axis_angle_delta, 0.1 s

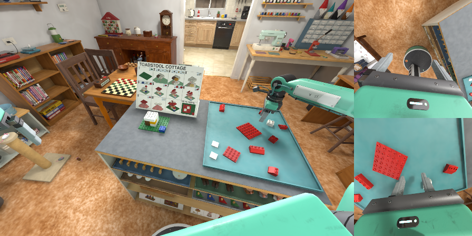R 547 -601 72, 0 0 -100, 74 -67 0, 46. L 416 378 265, -1 0 -100, 39 -92 0, 110. Base. Camera 135 -19 560, 71 -16 -68, -22 -98 0

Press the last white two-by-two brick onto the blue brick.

right position: -0.7 -4.6 -0.5; rotation: 0.05 0.01 -1.00 2.3
left position: 0.0 0.0 0.0
base: 0.0 0.0 0.0
